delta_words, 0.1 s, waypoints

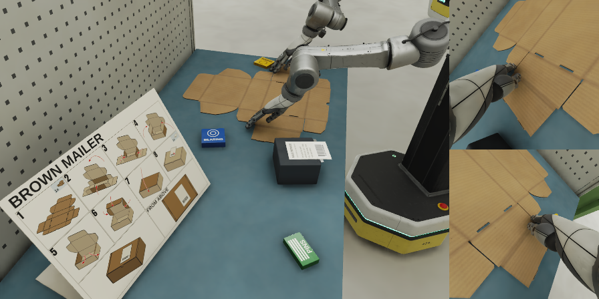R 312 671 1342, 27 96 -2, -96 28 10, 38, tips 30 105 101, 29 152 109, 4 167 108, -19 157 105. L 185 672 912, 22 96 -15, 80 -27 -54, 41, tips 30 -104 101, 29 -156 104, 5 -167 109, -19 -156 105. Base. Camera 1540, 0 63 77, 100 0 0

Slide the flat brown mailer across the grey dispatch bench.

R right 1 down 2 tipnear 1 tipright 1 close 1t500500500i500505493m500498502r499500500 L right 5 down 3 tipnear 1 tipright 1 close 1t500500500i500500500m499502502r500500500 B500499500
